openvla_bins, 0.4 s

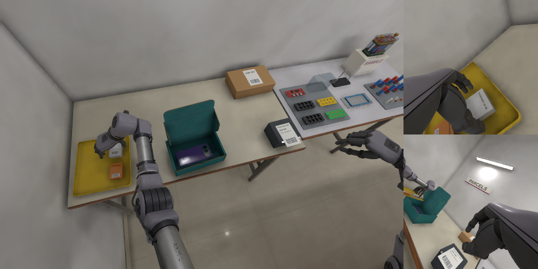R 494 39 648, -50 1 86, -56 -77 -31, 10, tips 15 29 125, 22 64 126, 5 44 74, -11 40 66, -27 38 59. L -398 54 834, -5 48 87, 98 -12 13, 72, tips 15 -3 124, 24 -90 125, 5 -90 125, -15 -89 121, -37 -90 109. Base. Camera 1634, 5 -48 -88

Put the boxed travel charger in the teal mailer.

128 128 128 128 128 128 28 128 128 128 128 128 128 128 128 128 128 128 128 128 128 128 128 134 139 128 128 128 182 128 128 128 128 129 128 128 129 128 128 128 128 128 128 128 128 128 128
